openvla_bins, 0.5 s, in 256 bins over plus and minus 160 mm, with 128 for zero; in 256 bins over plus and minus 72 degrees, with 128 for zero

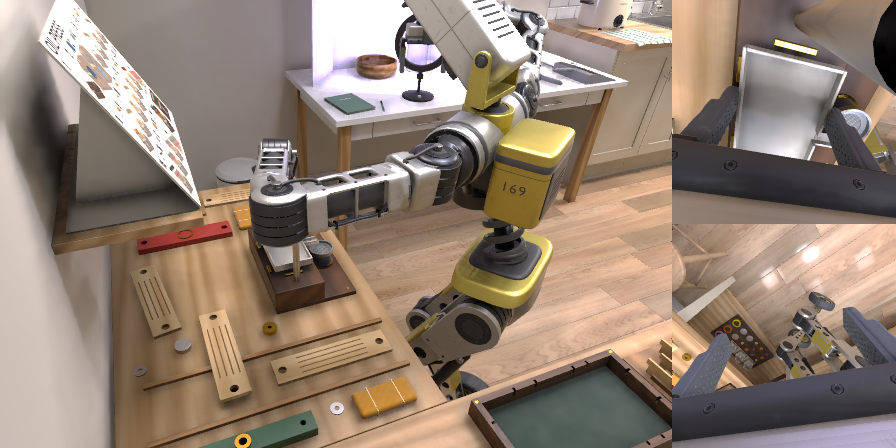R 251 -451 1403, -1 83 56, 100 -1 4, 110. L -128 26 1112, -2 82 57, 93 -20 32, 85. Base. Camera 1539, 2 -83 -56

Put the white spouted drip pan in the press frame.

128 128 128 128 128 128 255 127 131 130 130 127 129 180 128 128 128
